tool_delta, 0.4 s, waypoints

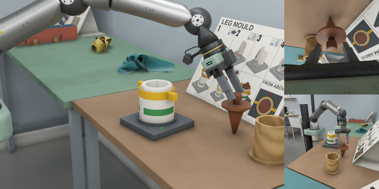R 254 386 1101, 46 84 -28, 52 0 86, 55. Camera 510, 0 33 94, 100 1 0

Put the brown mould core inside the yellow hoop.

R501501515500500500500
